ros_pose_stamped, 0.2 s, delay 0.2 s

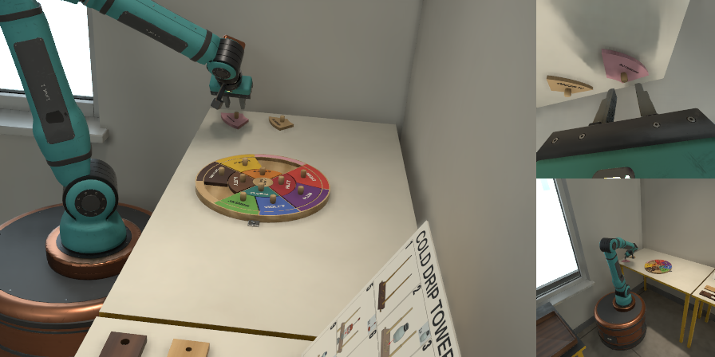R 280 376 61, -20 61 -77, -95 -31 0, 34. Base. Camera 1131 -1115 687, -39 80 -45, 88 46 6
pose: {position: {x: 0.2801, y: 0.3758, z: 0.0614}, orientation: {x: -0.761, y: 0.551, z: 0.277, w: 0.201}}
gripper: {position: 0.0336}
base: {forward: 0.0000, left: 0.0000, turn_left: 0.000}

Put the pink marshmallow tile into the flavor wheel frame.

pose: {position: {x: 0.2747, y: 0.3938, z: 0.0329}, orientation: {x: -0.759, y: 0.551, z: 0.281, w: 0.201}}
base: {forward: 0.0000, left: -0.0001, turn_left: 0.000}
